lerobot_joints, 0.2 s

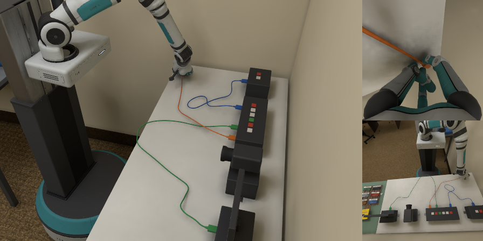R joints -41 59 95 -109 -36 44, 406 487 20, -23 54 -81, -32 74 59, 39, tips 0 28 100, 10 -3 147, 20 28 147, -12 16 147, -19 -6 147. Torso joints 757. Base. Camera 970 -944 1012, -28 70 -66, 93 37 0
{"j1.pos": -40.9, "j2.pos": 59.2, "j3.pos": 95.1, "j4.pos": -108.8, "j5.pos": -36.4, "j6.pos": 44.3, "grip.pos": 25, "thumb_x.pos": 0.0, "thumb_y.pos": 27.9, "thumb_z.pos": 100.3, "index_x.pos": 10.2, "index_y.pos": -3.1, "index_z.pos": 147.0, "middle_x.pos": 20.1, "middle_y.pos": 28.2, "middle_z.pos": 147.0, "ring_x.pos": -12.1, "ring_y.pos": 16.3, "ring_z.pos": 146.7, "little_x.pos": -19.5, "little_y.pos": -6.2, "little_z.pos": 146.8, "t1.pos": 757.3, "forward.pos": 0.0, "left.pos": 0.0, "turn_left.pos": 0.0}

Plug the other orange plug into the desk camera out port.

{"j1.pos": -41.1, "j2.pos": 59.0, "j3.pos": 95.6, "j4.pos": -108.3, "j5.pos": -36.2, "j6.pos": 43.8, "grip.pos": 25, "thumb_x.pos": 0.0, "thumb_y.pos": 27.5, "thumb_z.pos": 100.0, "index_x.pos": 9.9, "index_y.pos": -2.8, "index_z.pos": 146.9, "middle_x.pos": 20.2, "middle_y.pos": 28.2, "middle_z.pos": 146.9, "ring_x.pos": -12.0, "ring_y.pos": 16.1, "ring_z.pos": 146.7, "little_x.pos": -19.5, "little_y.pos": -5.8, "little_z.pos": 146.8, "t1.pos": 757.3, "forward.pos": 0.1, "left.pos": 0.0, "turn_left.pos": 0.0}
